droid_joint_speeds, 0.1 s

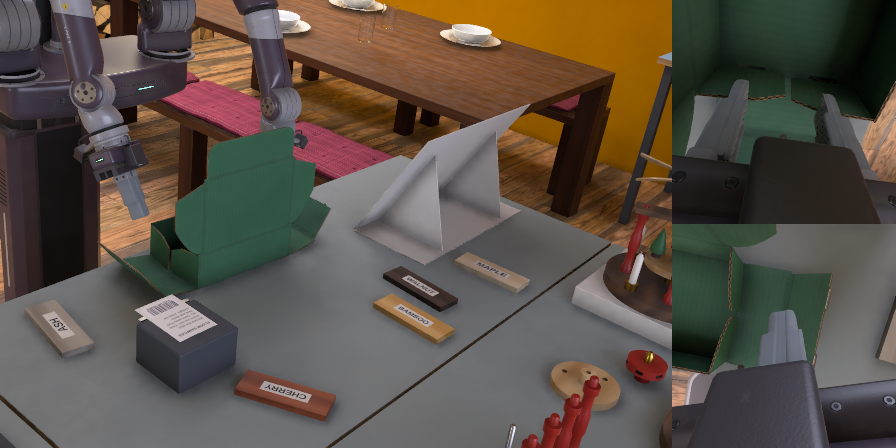R joints 1 1 67 87 -41 -8 20, 485 -176 149, 52 8 -85, 34 -93 12, 0. L joints -6 48 20 83 6 29 -91, 499 127 79, 0 -5 -100, -100 3 0, 58. Torso joints 781. Base. Camera 1610 -957 845, -58 68 -45, 72 69 12

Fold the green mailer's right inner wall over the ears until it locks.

[0.59, 0.75, -0.41, 0.02, -0.28, -0.90, 1.03, 1.00, 0.00, -0.04, 0.23, -0.19, 0.00, 0.00, 0.00, 0.38, 0.026, 0.000, 0.000, 0.00]
